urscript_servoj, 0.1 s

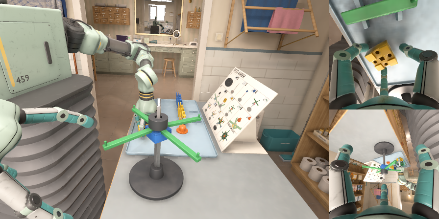R joints 79 81 -66 136 -94 78 80, 349 -233 268, 18 55 -82, -70 65 29, 142, tips 0 -82 147, 71 41 146, -71 41 146. L joints 60 65 -87 133 -146 97 72, 319 289 28, 0 0 -100, 85 53 0, 78, tips 0 47 146, 40 -24 146, -40 -23 146. Torso joints 427. Base. Camera 552 -399 471, -19 88 -43, 97 24 5
servoj([1.3830, 1.4055, -1.1525, 2.3791, -1.6354, 1.3695, 1.4012]) # right
rq_move(0) # right
set_thumb([0.000, -0.082, 0.147]) # right
set_index([0.071, 0.041, 0.146]) # right
set_middle([-0.071, 0.041, 0.146]) # right
servoj([1.0411, 1.1380, -1.5166, 2.3277, -2.5509, 1.7008, 1.2602]) # left
rq_move(115) # left
set_thumb([0.000, 0.047, 0.146]) # left
set_index([0.040, -0.024, 0.146]) # left
set_middle([-0.040, -0.023, 0.146]) # left
set_torso([0.427])
set_base([0.000, 0.000, 0.0000])

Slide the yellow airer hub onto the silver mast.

servoj([1.3828, 1.4058, -1.1526, 2.3786, -1.6345, 1.3694, 1.4006]) # right
set_thumb([0.000, -0.083, 0.147]) # right
servoj([1.0407, 1.1378, -1.5169, 2.3282, -2.5522, 1.7006, 1.2608]) # left
rq_move(129) # left
set_thumb([0.000, 0.043, 0.146]) # left
set_index([0.036, -0.021, 0.146]) # left
set_middle([-0.036, -0.021, 0.146]) # left
set_base([0.000, 0.000, 0.0001])
